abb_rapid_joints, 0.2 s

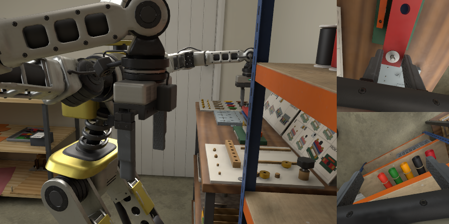R joints 28 102 -7 121 -69 102 -150, 291 -391 221, 0 0 -100, 0 100 0, 110. L joints 110 85 -104 89 -88 96 -71, 382 516 131, 0 0 -100, -97 -26 0, 34. Torso joints 343. Base. Camera 464 -788 399, -31 92 -24, 94 33 2
T_ROB_R: MoveAbsJ [27.8,102.5,-6.6,121.0,-68.9,102.3,-150.4], vmax, fine, tool0;
T_ROB_R: g_MoveTo 110.0;
T_ROB_L: MoveAbsJ [110.0,84.9,-103.8,89.1,-88.1,96.1,-70.8], vmax, fine, tool0;
T_ROB_L: g_MoveTo 33.8;
Set_torso [342.9];
Set_base [0.0,0.0,0.0];

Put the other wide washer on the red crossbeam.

T_ROB_L: MoveAbsJ [111.5,84.3,-101.7,89.5,-87.2,99.3,-63.7], vmax, fine, tool0;
Set_base [-0.1,0.0,0.0];
